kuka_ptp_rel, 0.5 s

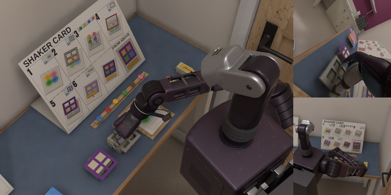R joints 44 30 -73 110 59 -53 -41, 390 57 46, 30 10 -95, -25 97 2, 60, tips 12 -10 103, 13 88 104, 6 37 63, -8 34 55, -18 33 50. Torso joints 720. Base. Camera -141 367 1150, 45 -34 -82, -60 -80 0

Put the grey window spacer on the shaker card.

PTP_REL {A1 -0.65, A2 -1.14, A3 -0.47, A4 -1.22, A5 -1.08, A6 0.54, A7 0.01}
GRIP(59.9)
